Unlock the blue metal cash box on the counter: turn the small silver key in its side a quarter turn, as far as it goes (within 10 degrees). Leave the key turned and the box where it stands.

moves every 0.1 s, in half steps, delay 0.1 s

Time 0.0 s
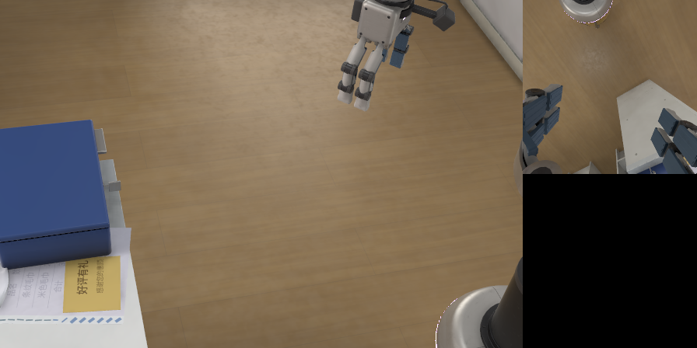C544 R557689495500600500449500414120e616567499

hold
R500504500
R500512500e500512500
R500524500e500526500
R500538500e502540500
R500548500e500548500
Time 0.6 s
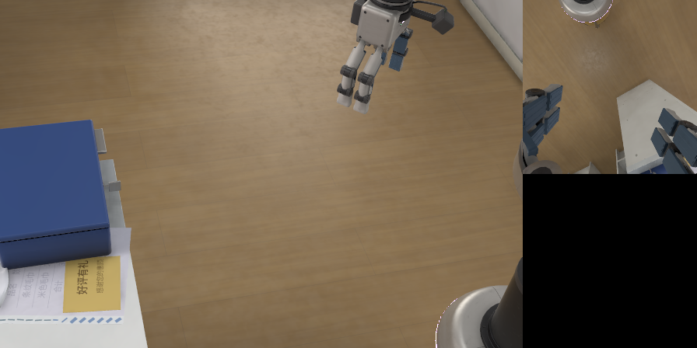C544 R557691495500600500449500414120e616570499

R500560500e496554500
R500562500e494554500
R500556500e496550500
R500544500e500546500
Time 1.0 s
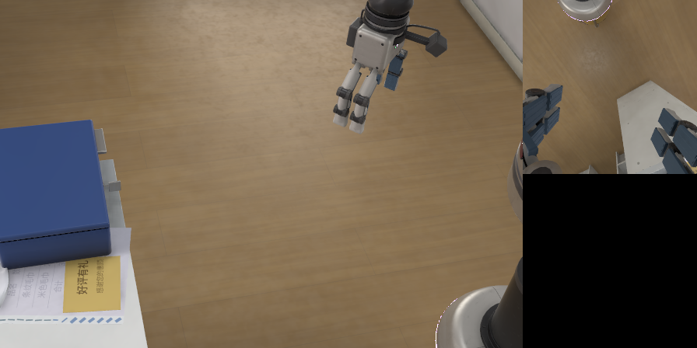C544 R557702495500600500449500414120e615580499

R500544500e502546500
R500544500e502546500
R500548500e500548500
R500548500e500548500
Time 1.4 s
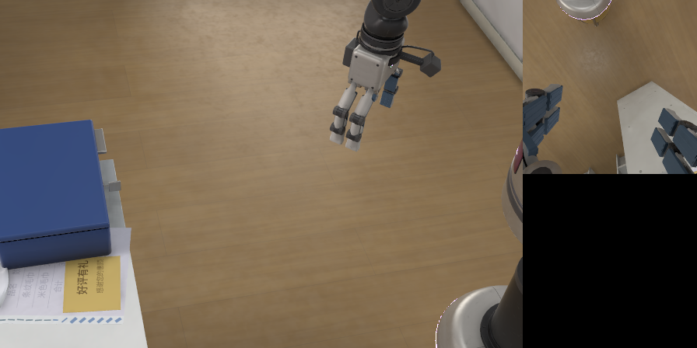C544 R557711495500600500449500414120e615588499

R500548500e500548500
R500548500e500548500
R500548500e500548500
R500546500e500548500
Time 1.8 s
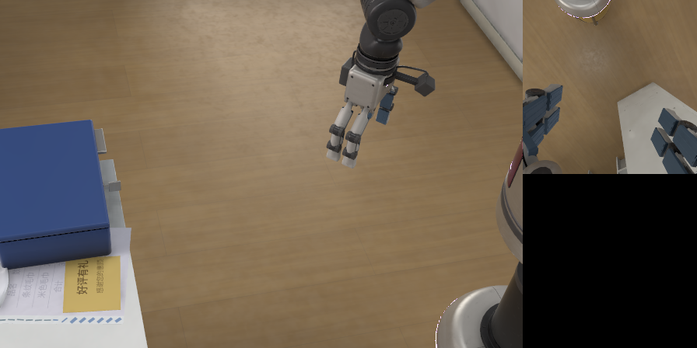C544 R557720495500600500449500414120e615598499

R500546500e500548500
R500544500e502546500
R500544500e502546500
R500534500e508542501
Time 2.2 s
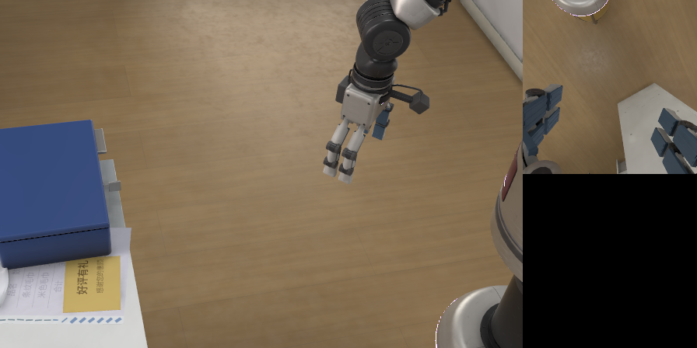C544 R557729495500600500449500414120e615607499

R500522500e506528500
hold
hold
R486502499499498508460
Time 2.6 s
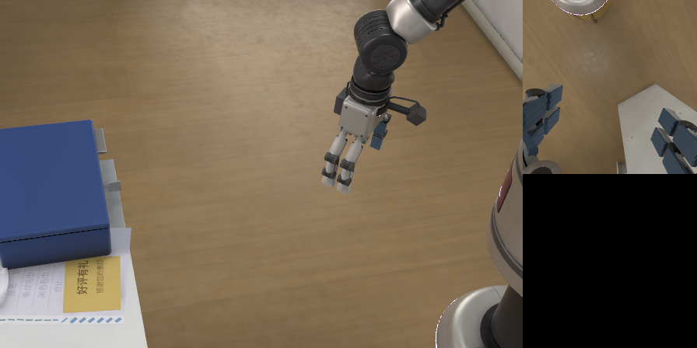C544 R557734495500600500449500414120e616613499

R470506498499496516460
R446508496498492528460
R431510496499488536460
R419510495499486540460
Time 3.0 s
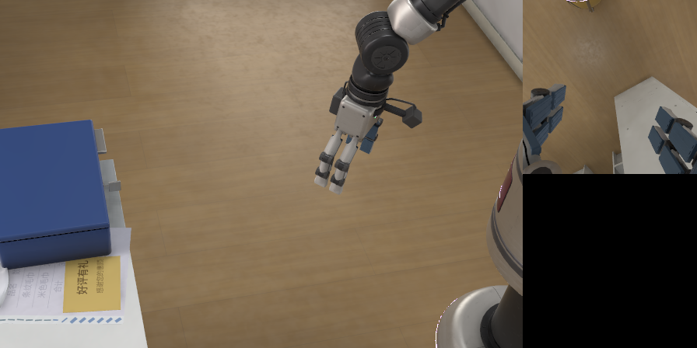C544 R552734495491600499451495413111e616612499

R417510497501488542460
R415512495501488542460
R417512495503488542460
R415510495504486544460
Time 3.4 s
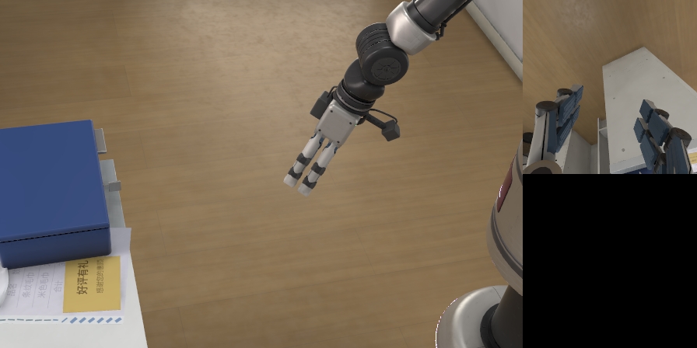C544 R537736494465594498462483409075e613615499

R413510493506486544465
R415510495506486544500
R417510497507486542500
R421508496509484541500
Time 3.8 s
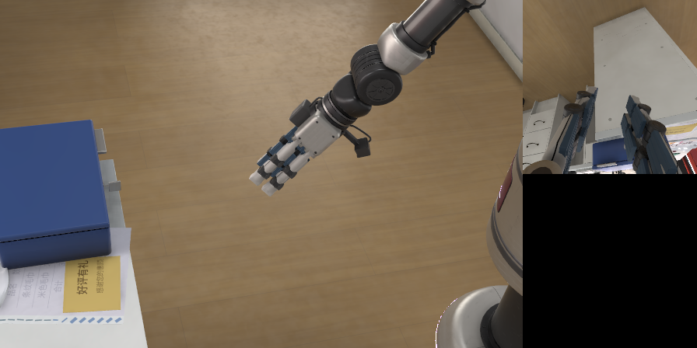C544 R520738493441581496476478406038e607620498

R423508494511482539500
R427508494511482539500
R427508494509482539500
R429508496509482539500
